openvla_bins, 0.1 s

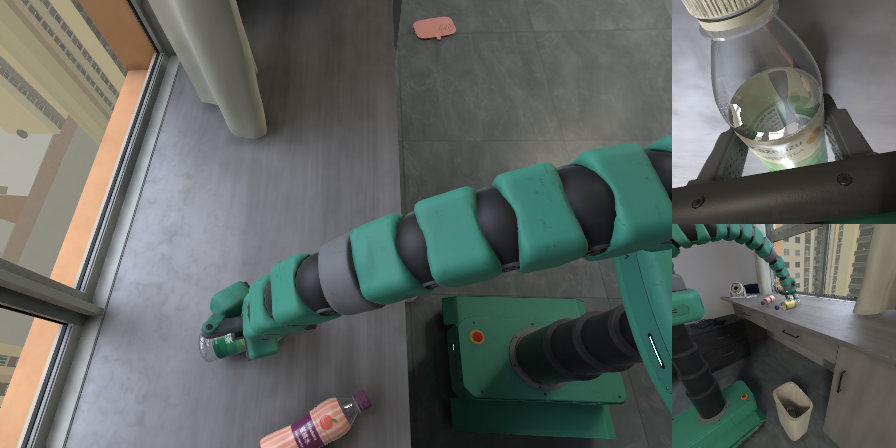R -172 217 744, -35 42 84, 27 90 -34, 59. Camera 1576, -5 -43 -90

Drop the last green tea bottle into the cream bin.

128 128 128 128 129 128 43
